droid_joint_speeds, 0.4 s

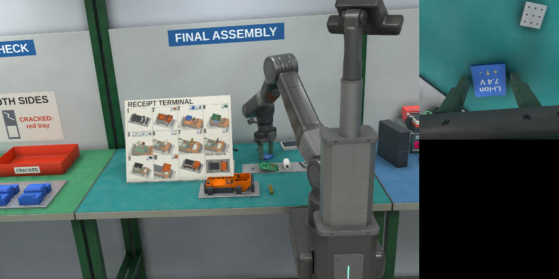R joints -23 56 66 0 59 153, 644 181 17, -1 0 -100, 78 -63 0, 62. Torso joints 462. Base. Camera -1277 261 840, 93 8 -36, 6 -100 -7

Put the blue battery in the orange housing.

[0.00, 0.00, 0.01, 0.00, 0.00, 0.00, 0.61, 0.000, 0.000, 0.000, 0.000]
